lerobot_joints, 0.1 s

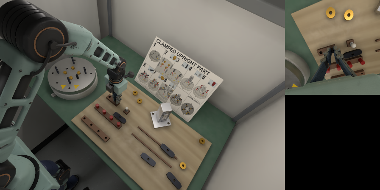R joints -5 42 0 103 0 36 7, 526 45 58, 0 0 -100, -4 -100 0, 11. Torso joints 441. Base. Camera 203 -291 821, 48 27 -83, 64 -76 12
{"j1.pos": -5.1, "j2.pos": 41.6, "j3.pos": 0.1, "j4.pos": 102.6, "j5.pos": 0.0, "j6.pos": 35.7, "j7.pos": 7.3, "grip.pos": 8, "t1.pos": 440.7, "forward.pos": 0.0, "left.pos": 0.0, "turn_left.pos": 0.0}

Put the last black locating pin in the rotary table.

{"j1.pos": -5.1, "j2.pos": 41.6, "j3.pos": 0.1, "j4.pos": 102.6, "j5.pos": -0.1, "j6.pos": 35.7, "j7.pos": 7.4, "grip.pos": 0, "t1.pos": 440.7, "forward.pos": 0.0, "left.pos": 0.0, "turn_left.pos": 0.0}
